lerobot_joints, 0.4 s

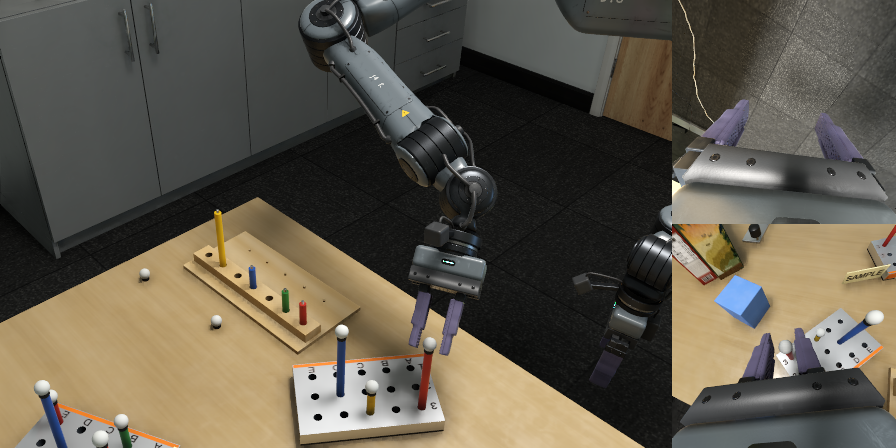R joints 49 54 -74 102 -25 -54 -75, 600 -292 901, 71 -12 -69, -16 -99 0, 31. L joints -2 -5 -28 86 -1 -78 102, 383 2 703, 8 -15 -99, -95 27 -12, 94. Torso joints 463. Base. Camera 1294 -296 1594, -79 -15 -59, -19 98 1
{"right_j1.pos": 48.8, "right_j2.pos": 54.2, "right_j3.pos": -73.8, "right_j4.pos": 101.6, "right_j5.pos": -24.9, "right_j6.pos": -53.6, "right_j7.pos": -74.8, "right_grip.pos": 33, "left_j1.pos": -2.5, "left_j2.pos": -4.6, "left_j3.pos": -27.7, "left_j4.pos": 85.5, "left_j5.pos": -1.1, "left_j6.pos": -77.6, "left_j7.pos": 101.9, "left_grip.pos": 100, "t1.pos": 462.5, "forward.pos": 0.0, "left.pos": 0.0, "turn_left.pos": 0.0}

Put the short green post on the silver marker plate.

{"right_j1.pos": 50.3, "right_j2.pos": 57.2, "right_j3.pos": -71.1, "right_j4.pos": 107.4, "right_j5.pos": -34.2, "right_j6.pos": -55.8, "right_j7.pos": -66.9, "right_grip.pos": 27, "left_j1.pos": -2.5, "left_j2.pos": -4.6, "left_j3.pos": -27.8, "left_j4.pos": 85.8, "left_j5.pos": -1.1, "left_j6.pos": -77.8, "left_j7.pos": 101.9, "left_grip.pos": 100, "t1.pos": 460.8, "forward.pos": 0.1, "left.pos": 0.0, "turn_left.pos": 0.0}
